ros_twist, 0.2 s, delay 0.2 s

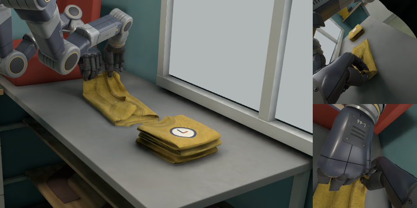R 498 208 80, -1 -3 -100, 31 95 -3, 2, tips 16 41 123, 21 57 125, 4 58 125, -12 53 121, -27 54 109. L 402 207 78, 1 -10 -99, -11 99 -10, 1, tips 16 -41 123, 21 -57 125, 5 -56 125, -12 -52 122, -28 -54 109. Base. Camera -205 -1252 527, 50 80 -33, 86 -51 5

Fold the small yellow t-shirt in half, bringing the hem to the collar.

right_twist: {linear: {x: -0.002, y: -0.079, z: 0.048}, angular: {x: 0.00, y: 0.00, z: 0.00}}
right_gripper: {position: 0.000}
right_thumb: {thumb_x: 0.000, thumb_y: 0.000, thumb_z: 0.000}
right_index: {index_x: 0.000, index_y: 0.000, index_z: 0.000}
right_middle: {middle_x: 0.000, middle_y: 0.000, middle_z: 0.000}
right_ring: {ring_x: 0.000, ring_y: 0.000, ring_z: 0.000}
right_little: {little_x: 0.000, little_y: 0.000, little_z: 0.000}
left_twist: {linear: {x: 0.001, y: -0.080, z: 0.050}, angular: {x: 0.00, y: 0.00, z: 0.00}}
left_gripper: {position: 0.000}
left_thumb: {thumb_x: 0.000, thumb_y: 0.000, thumb_z: 0.000}
left_index: {index_x: 0.000, index_y: 0.000, index_z: 0.000}
left_middle: {middle_x: 0.000, middle_y: 0.000, middle_z: 0.000}
left_ring: {ring_x: 0.000, ring_y: 0.000, ring_z: 0.000}
left_little: {little_x: 0.000, little_y: 0.000, little_z: 0.000}
cmd_vel: {linear: {x: 0.000, y: 0.000}, angular: {z: 0.00}}
